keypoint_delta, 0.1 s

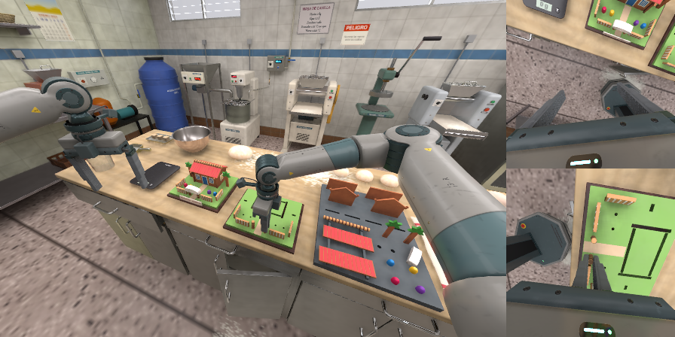R 46 537 387, 1 100 0, 38 0 92, 11. L -409 342 397, 0 100 0, 100 0 9, 128. Base. Camera 594, 0 58 82, 100 0 0

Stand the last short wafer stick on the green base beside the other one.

R500501500494499486506499514 L500500500500500501500500501 B500500500
